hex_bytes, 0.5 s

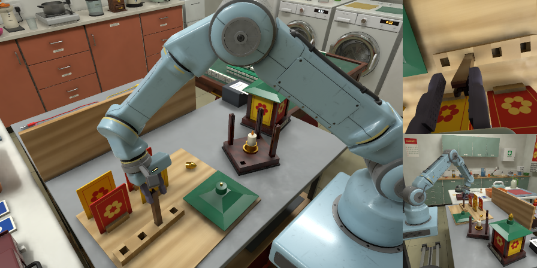R -133 520 439, 25 94 -24, -69 0 -72, 30. Base. Camera 665, -1 60 80, 100 2 0

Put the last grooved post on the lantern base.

7DD7F08477F38007FCFFF800800800
